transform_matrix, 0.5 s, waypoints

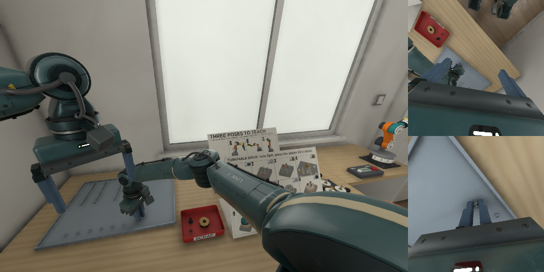R 594 -158 23, 0 0 -100, -51 86 0, 14. L 412 -65 356, 0 0 -100, 0 100 0, 110. Base. Camera 98 -62 574, 68 -62 -40, -67 -74 0
right matrix: -0.860 -0.511 -0.001 0.594 -0.511 0.860 0.002 -0.158 0.000 0.002 -1.000 0.023; gripper: 0.014
left matrix: -1.000 -0.002 0.001 0.412 -0.002 1.000 0.000 -0.065 -0.001 0.000 -1.000 0.356; gripper: 0.110
base: 0.000 0.000 0.000

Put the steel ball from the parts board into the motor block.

right matrix: -0.859 -0.512 0.000 0.594 -0.512 0.859 0.002 -0.158 -0.001 0.002 -1.000 0.032; gripper: 0.009
